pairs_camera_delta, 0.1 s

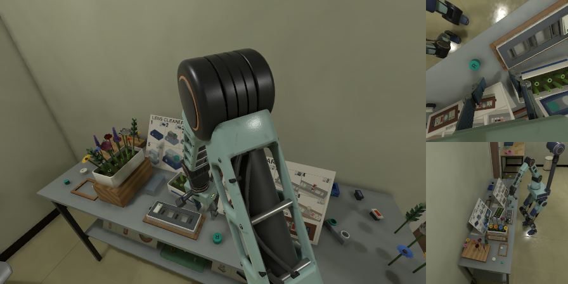R -28 270 737, 8 72 69, -83 -33 45, 65. Base. Camera 1536, 0 -82 -57

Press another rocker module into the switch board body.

position x=+49 y=+8 z=-12 rotation rx=-1.5 ry=+2.4 rz=+2.3 | base forward=+0 left=+0 turn_left=+0.0
